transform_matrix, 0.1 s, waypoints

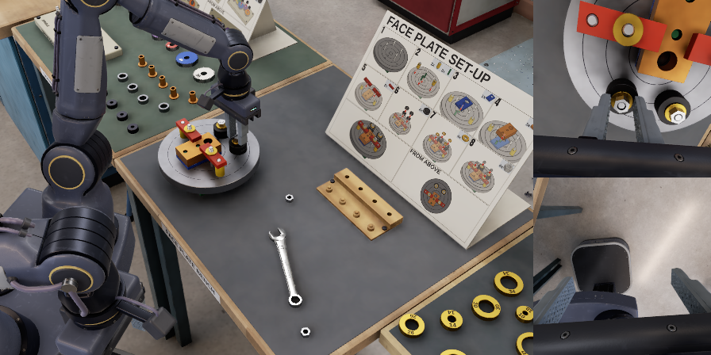R 399 -199 310, 0 0 -100, 0 -100 0, 110. L 277 477 98, 0 0 -100, -90 43 0, 26. Base. Camera 728 -518 1046, -25 66 -70, 94 35 -1
right matrix: 1.000 -0.001 -0.002 0.399 -0.001 -1.000 0.000 -0.199 -0.002 0.000 -1.000 0.310; gripper: 0.110
left matrix: -0.434 -0.901 -0.003 0.277 -0.901 0.434 -0.004 0.477 0.005 0.001 -1.000 0.098; gripper: 0.026
base: 0.000 0.000 0.000

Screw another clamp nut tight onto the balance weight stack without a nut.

right matrix: 1.000 -0.001 -0.001 0.399 -0.001 -1.000 0.001 -0.198 -0.001 -0.001 -1.000 0.310
left matrix: -0.214 -0.977 0.004 0.277 -0.977 0.214 -0.001 0.477 0.000 -0.004 -1.000 0.098
